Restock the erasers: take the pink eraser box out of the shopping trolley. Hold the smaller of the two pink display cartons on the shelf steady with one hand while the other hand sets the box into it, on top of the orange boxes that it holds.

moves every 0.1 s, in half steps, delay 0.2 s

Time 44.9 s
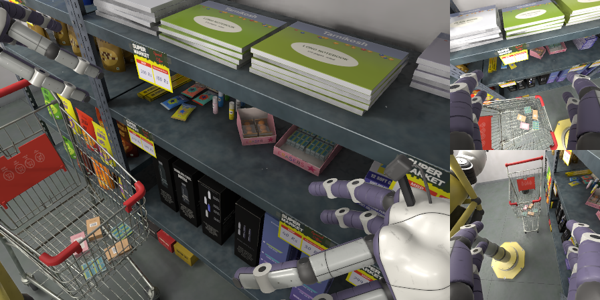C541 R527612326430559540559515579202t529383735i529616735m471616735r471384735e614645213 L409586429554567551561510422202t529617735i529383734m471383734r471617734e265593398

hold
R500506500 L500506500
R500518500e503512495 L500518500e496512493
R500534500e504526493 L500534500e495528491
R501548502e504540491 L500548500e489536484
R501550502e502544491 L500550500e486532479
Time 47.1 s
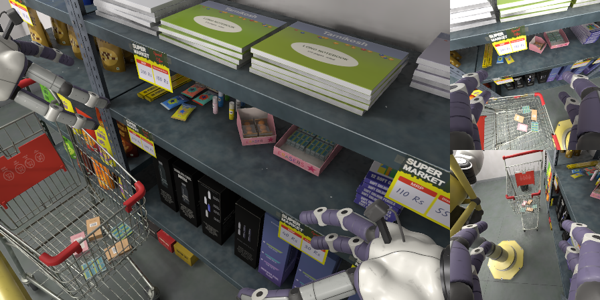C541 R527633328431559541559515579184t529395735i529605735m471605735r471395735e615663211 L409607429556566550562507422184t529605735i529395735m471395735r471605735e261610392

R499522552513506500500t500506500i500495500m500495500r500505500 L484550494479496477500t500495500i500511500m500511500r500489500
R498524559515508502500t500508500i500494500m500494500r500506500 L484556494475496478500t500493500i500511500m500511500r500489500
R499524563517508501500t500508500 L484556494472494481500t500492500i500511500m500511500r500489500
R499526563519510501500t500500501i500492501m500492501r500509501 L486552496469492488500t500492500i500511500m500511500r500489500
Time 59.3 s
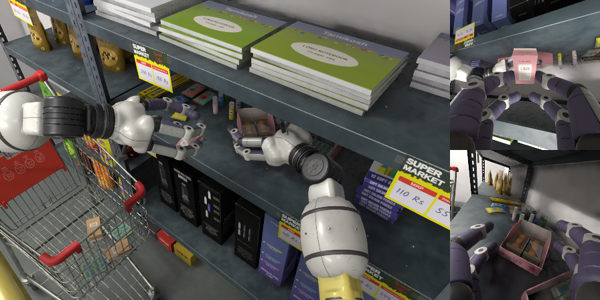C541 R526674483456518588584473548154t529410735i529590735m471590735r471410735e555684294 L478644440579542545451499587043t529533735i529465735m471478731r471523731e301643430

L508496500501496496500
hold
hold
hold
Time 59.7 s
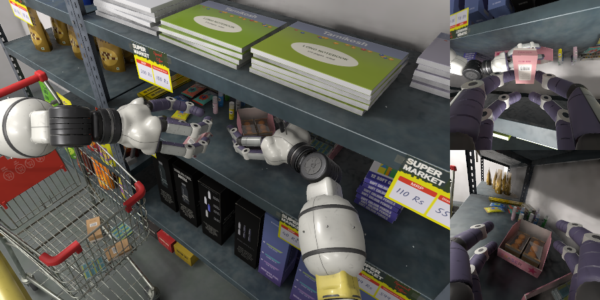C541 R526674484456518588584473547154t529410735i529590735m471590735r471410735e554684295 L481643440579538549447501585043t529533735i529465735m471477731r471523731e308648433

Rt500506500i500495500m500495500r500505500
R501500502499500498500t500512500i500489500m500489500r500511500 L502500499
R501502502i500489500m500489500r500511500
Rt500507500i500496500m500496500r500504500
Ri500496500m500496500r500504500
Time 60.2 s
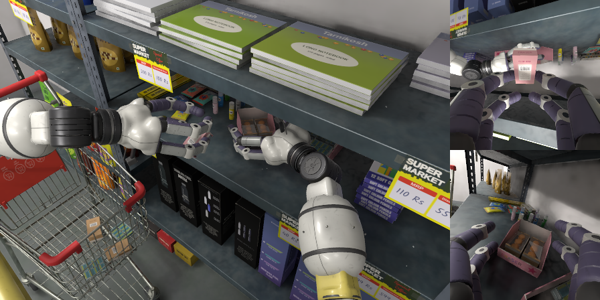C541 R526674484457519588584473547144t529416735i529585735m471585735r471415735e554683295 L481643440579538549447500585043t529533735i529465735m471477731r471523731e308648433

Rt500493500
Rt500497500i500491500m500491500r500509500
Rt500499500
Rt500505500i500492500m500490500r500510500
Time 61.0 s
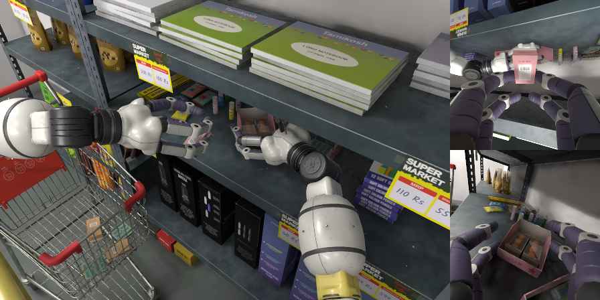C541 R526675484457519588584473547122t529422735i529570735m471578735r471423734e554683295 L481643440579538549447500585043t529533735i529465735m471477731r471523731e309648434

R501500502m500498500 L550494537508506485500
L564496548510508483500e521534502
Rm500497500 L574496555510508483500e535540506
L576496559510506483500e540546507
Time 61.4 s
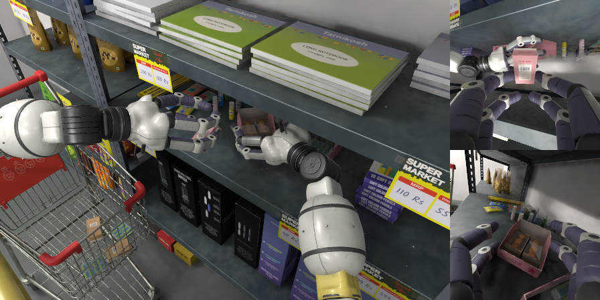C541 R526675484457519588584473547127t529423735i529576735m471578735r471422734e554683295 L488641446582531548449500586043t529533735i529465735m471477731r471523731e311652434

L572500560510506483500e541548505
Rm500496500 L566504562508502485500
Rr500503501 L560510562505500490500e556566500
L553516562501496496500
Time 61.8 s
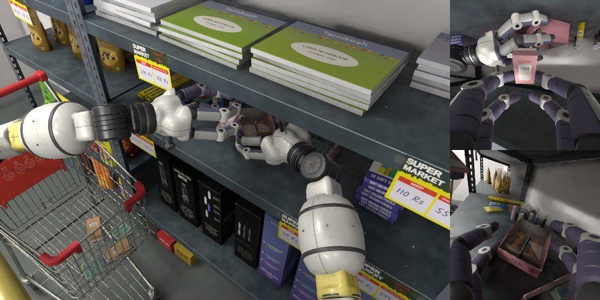C541 R526675484457519588584473547127t529423735i529576735m471578735r471422734e554683295 L505640458588518545455500589043t529533735i529465735m471477731r471523731e320661436

R499500498m500496500r500504500 L545522562498492501500
L537526556496490507500
Rm500495500r500504500 L532532551495490512500e551502512
R500500500r500504500 L525530543493492512500e543494512
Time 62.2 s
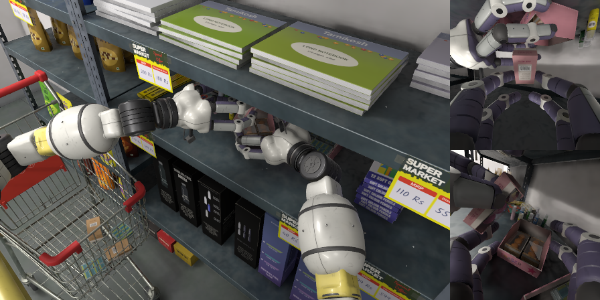C541 R526675484457519588584473547127t529423735i529576735m471578734r471422735e554683295 L516643472588515546454501589043t529533735i529465735m471477731r471523731e332671437

L521526536493492510500e541492511
Rr500505500 L513518523494494508500e531494508
Rm500495500 L508512514498496507500
hold
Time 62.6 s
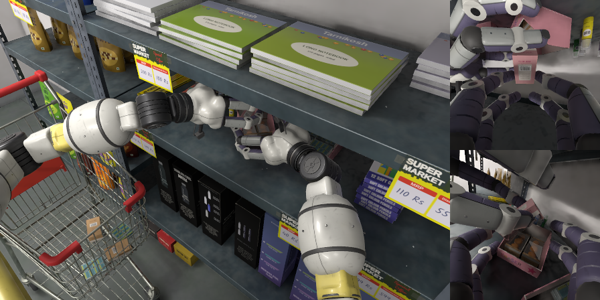C541 R526675484457519588584473547127t529423735i529576735m471578734r471422735e554683295 L522650482583525549449501586043t529533735i529465735m471477731r471523731e341670439

Rr500505500
Rm500494500
hold
Rr500505500
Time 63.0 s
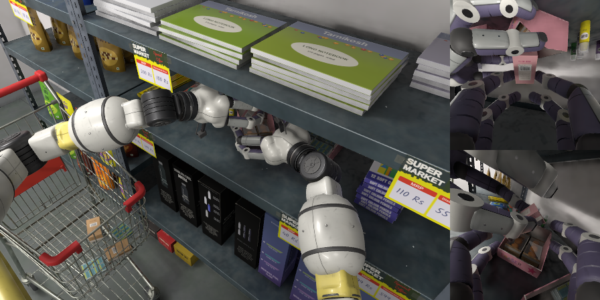C541 R526675484457519588584473547127t529423735i529576735m471578734r471422734e554683295 L523652483582528551447500585043t529533735i529465735m471477731r471523731e344670440

Rr500506500 L501504504498500501500
L504508505497498503500
Rm500494500 L507514510497498505500
L508518512496496507500
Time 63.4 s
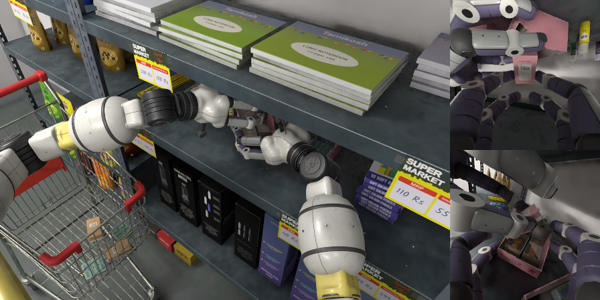C541 R526675484457519588584473547127t529423735i529576735m471577734r471423734e554683295 L523652484581529550447501585043t529533735i529465735m471477731r471523731e344670440

L509524516494496508500
L510526514494496508500
Rm500493501 L508528514496496507500
L506528513496496507500
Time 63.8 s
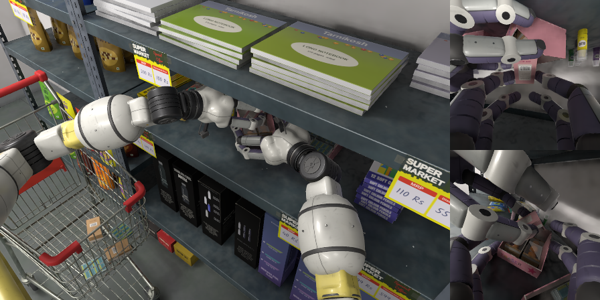C541 R526675484457519588584473547127t529423735i529576735m471577734r471423734e554683295 L525657487579534551445501584043t529533735i529465735m471477731r471523731e348670440

L507528510497496505500e515500502
Rm500494500r500507501 L509528510497496505500
L509524508t500494498i500512497m500499501r500501501
Rr500508501 L509520508r500502501
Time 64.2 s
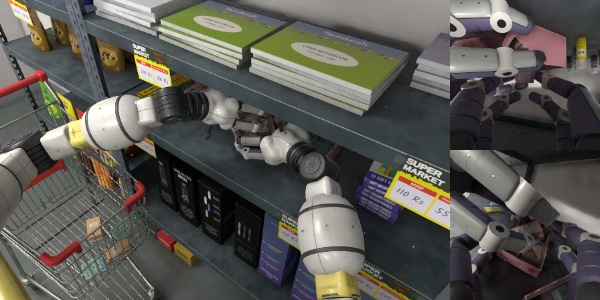C541 R526675484457519588584473547127t529423735i529576735m471576735r471422734e553683295 L527663489576539552443501582043t529533735i529464735m471477731r471523731e352670441

Rr500509501 L510518507i500511497m500498501
Rm500495500r500509500 L510518505
Rr500509500 L509512502t500495498r500501500
Rm500496500 L504508501t500494498
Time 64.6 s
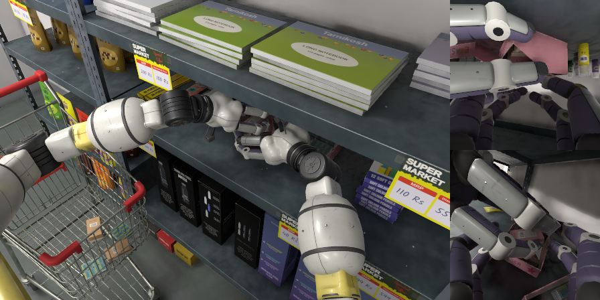C541 R526675484457519588584473547128t529423735i529576735m471576735r471422735e554683295 L529667491575540553442501582043t529533735i529464735m471476732r471524732e354671441

Rm500495500r500509500
Rm500495500 Lt500491498i500514496m500501500r500498499
Rm500495499 Li500515495m500502499r500496499
Lt500491497
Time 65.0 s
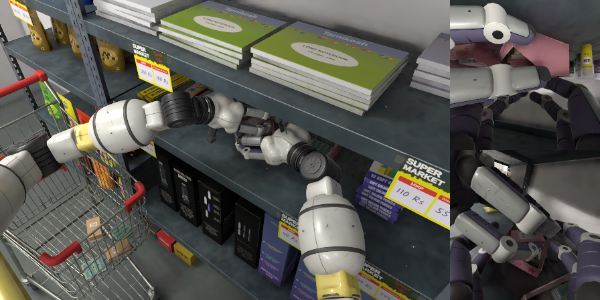C541 R526675484457519588584473547129t529423735i529578735m471576735r471423735e554683295 L530668491575540553443501582043t529533734i529465735m471477732r471525732e355672440

Rr500509499 L500500500500500500500t500491497i500514496r500498500
Ri500498500 Lm500500501
Lm500499501
Ri500498499r500508500
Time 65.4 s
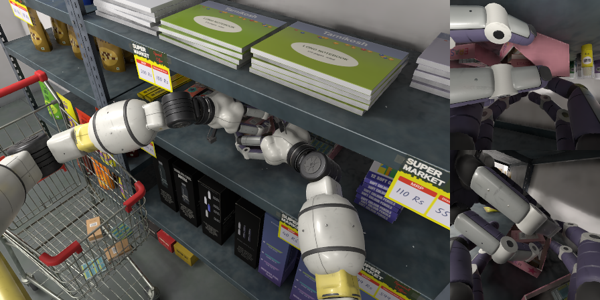C541 R526675484457519588584473547129t529423735i529578735m471578734r471424734e554683295 L530667491575539553443501582042t529533735i529465735m471478731r471521731e355672440

L500500500
Rr500507500
Ri500498500m500493500
Rr500507501
Rm500493501 Li500513496
Ri500498501r500507501 Lt500496499i500506498
Rm500493501 Lt500501500i500499500
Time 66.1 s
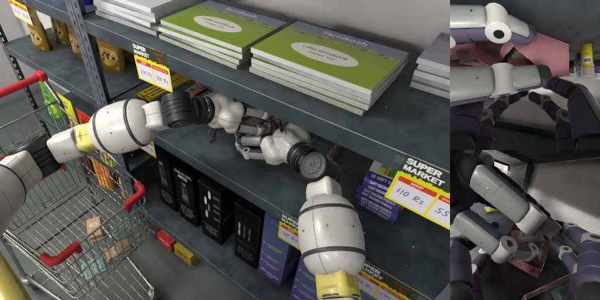C541 R526675484457519588584473547128t529423735i529577734m471577734r471424734e554683295 L530667491575540553443501582042t529533735i529465735m471478731r471522731e355672440

Lt500503500i500498500m500497500r500503500
Rr500507500 Lt500504500i500496500m500495500r500505500
Lt500508500i500492500m500485502r500514502
Ri500498500m500492500 Lt500505500i500494500m500480503r500515502
Li500498500m500480503r500513502
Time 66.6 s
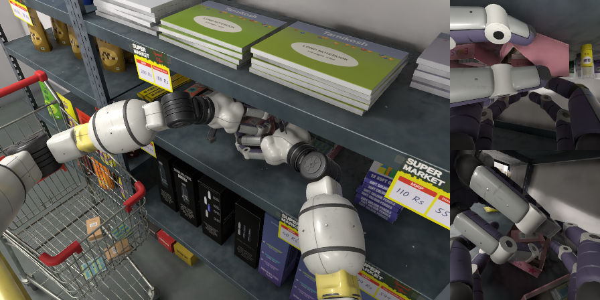C541 R526675484457519588584473547128t529423735i529577735m471577735r471424735e554683295 L530668491575540553443501582048t529536735i529463735m471476731r471524731e355672440

Rr500506500 Lm500486502
Li500502500m500493502r500504501
R500500500i500499500
Ri500499500 L500500500m500499501
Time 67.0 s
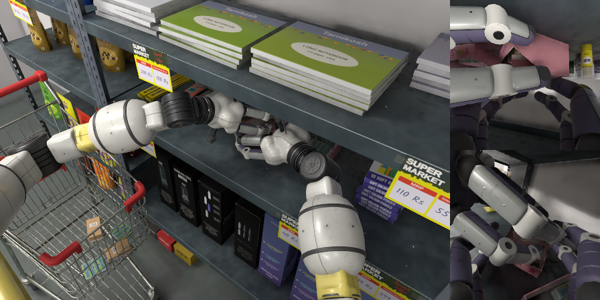C541 R526675484457519588584473547127t529423735i529576735m471577735r471424735e554683295 L530668491575540553443501582059t529542735i529457735m471456734r471539734e355672440

Ri500499500 L501502502
L499496502502498499500m500501500
Ri500499500 L494488502m500501500
Ri500499500 L487474498503496497500m500502500
L480462495505496494500m500503500
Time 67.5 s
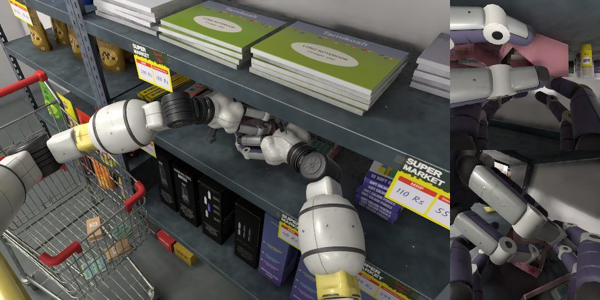C541 R526675484457519588584473547128t529423735i529577735m471577735r471424735e554683295 L530667491575539553442500582057t529542735i529459735m471455735r471541734e355673440

Ri500501500 L475456486506496492500m500503500
Rr500506500 L467450480506496492500e473492500
L458454464506496492500e462490499
L452456449505498494500e451492497
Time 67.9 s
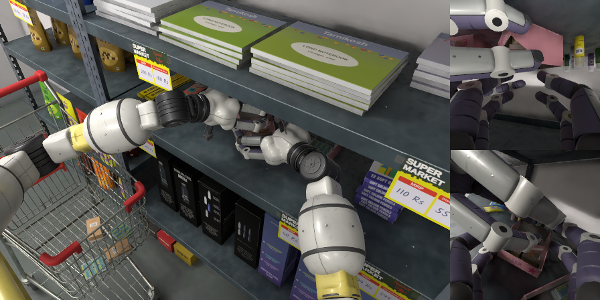C541 R526675484457519588584473547127t529423735i529576735m471577735r471424735e554683295 L526660490575535556440500580057t529542735i529459735m471457735r471541734e352673440

Rm500492499 L447468432503504495500e446492493
L446480422503506497500e437490491
L450490421501508498500e437488491
L457498423500510500500e441488490
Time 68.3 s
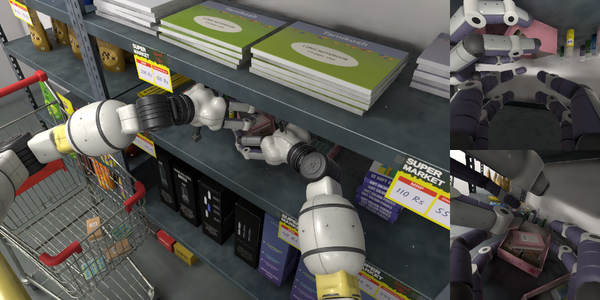C541 R526675484457519588584473547128t529423735i529577735m471577735r471423735e554683295 L516651480576529558439500580057t529542735i529459735m471458735r471541734e342671439

Rm500493500 L469504442500510500500e454488491
L478506461e467490493
Rm500493501 L489506478498504501500
hold
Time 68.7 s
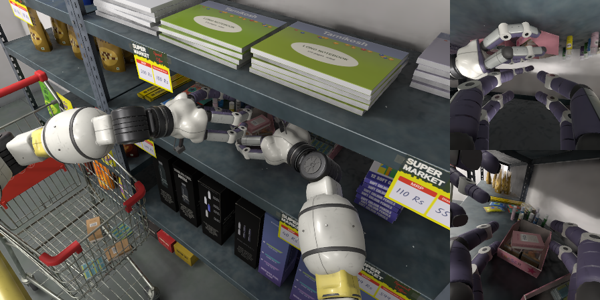C541 R526675484457519588584473547128t529423735i529577735m471576734r471423734e554683295 L506649464580527554444500583057t529542735i529459735m471458735r471541734e331669437

hold
hold
Rt500499499i500502500m500495500r500505500
Rt500487500i500513500m500508501r500492501
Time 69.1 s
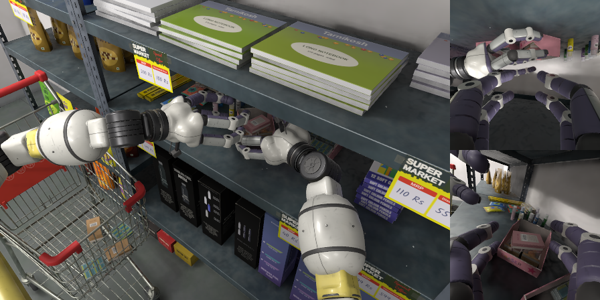C541 R526675484457519588584473547128t529423735i529577735m471576735r471423734e554683295 L505650461580527553445500584057t529542735i529459735m471458735r471541734e329668437

Rt500486500i500515500m500513501r500488501
Ri500511500m500514500r500486500
hold
Rr500496499
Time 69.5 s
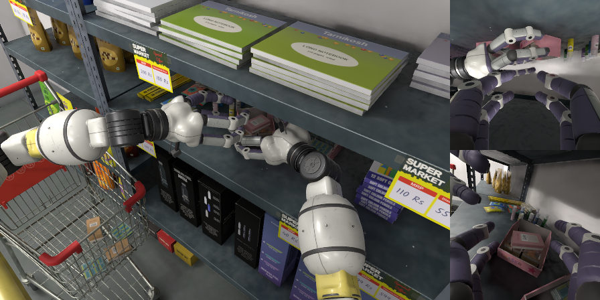C541 R526675484457519588584473547153t529410735i529589735m471586736r471414736e554683295 L505650461580528553445500584057t529542735i529459735m471458735r471541734e328668437

hold
hold
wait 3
R501498498
R502496493
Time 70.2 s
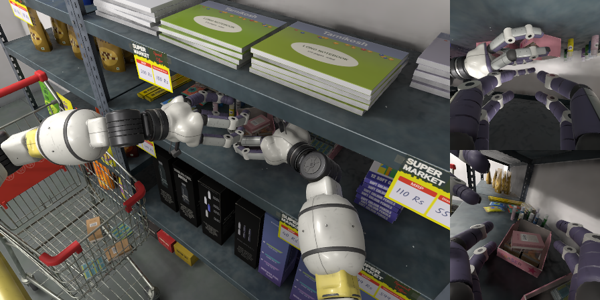C541 R526675484457519588584473547156t529409735i529591735m471591735r471408735e554683295 L505650461580528553445500584057t529542735i529459735m471458735r471541734e328668437

R501492483
R502490472
R502486458
R505484444
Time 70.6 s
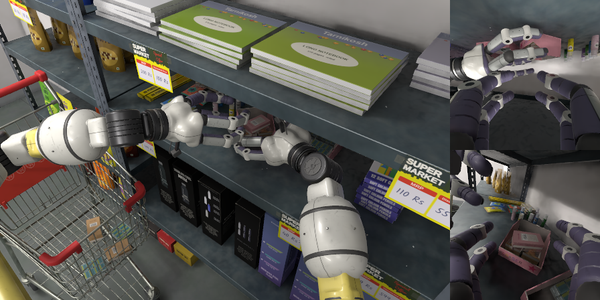C541 R526673482457519588584473547156t529409735i529591735m471591735r471408735e555684294 L505650461580528552445500584057t529542735i529459735m471458735r471541734e328668437

R505482432501498502500
R504484420502496501500
R501488410502494501500
R502488399503494503500e546540422
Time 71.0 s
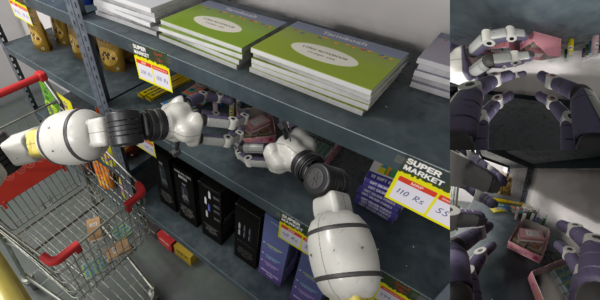C541 R528670469458519589585473545156t529409735i529591735m471591735r471408735e563690284 L505650461581528552446500584057t529542735i529459735m471458735r471541734e328668437

R503490401
R500492408
R499494432501492502500
R499496454
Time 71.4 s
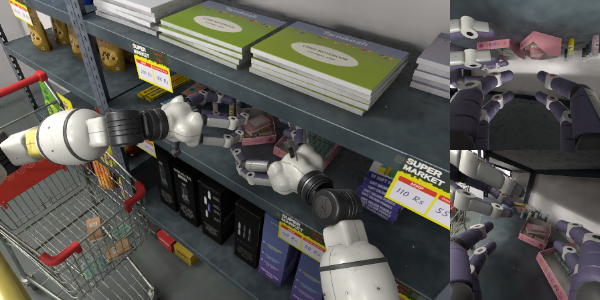C541 R528667448458517589585473545156t529409735i529591735m471591735r471408735e573699267 L505650461581528552446500584057t529542735i529459735m471458735r471541734e328668436

R502498477
hold
R500500500
hold
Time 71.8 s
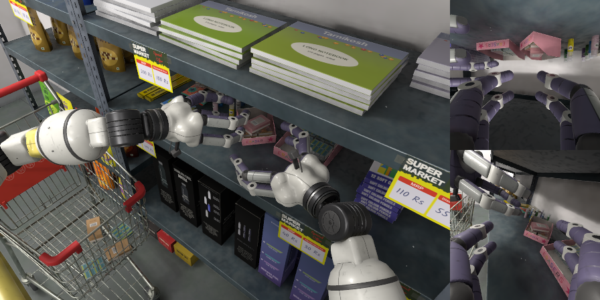C541 R528666439456517588584473547156t529409735i529591735m471591735r471408735e577702259 L505650461581528552445500584057t529542735i529459735m471458735r471541734e328668437

hold
hold
hold
hold
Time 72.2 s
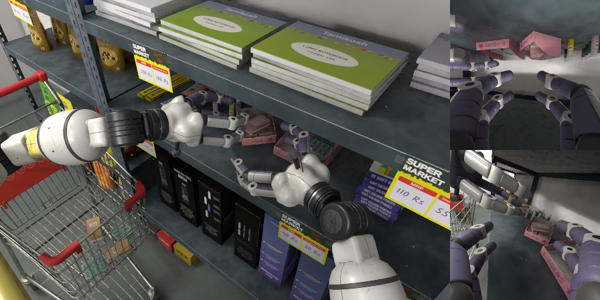C541 R528666439455517588584473548156t529409735i529591735m471591735r471408735e577702259 L505650461580528553445500584057t529542735i529459735m471458735r471541734e329668437

hold
hold
hold
hold
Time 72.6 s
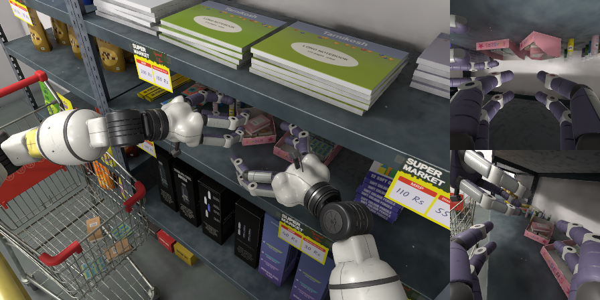C541 R528666439455517588584473548156t529409735i529591735m471591735r471408735e577702259 L505650461580528553445500584057t529542735i529459735m471458735r471541734e329668437

hold
hold
hold
hold
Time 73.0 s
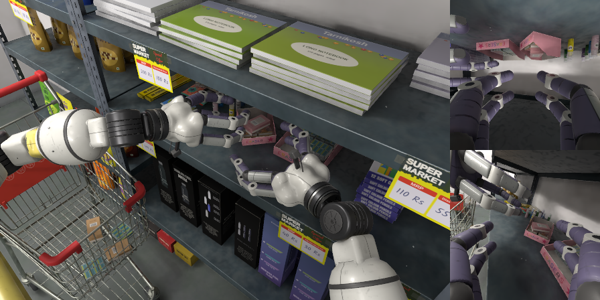C541 R528666439455517588584473548156t529409735i529591735m471591735r471408735e577702259 L505650461580528553445500584057t529542735i529459735m471458735r471541734e329668437

done
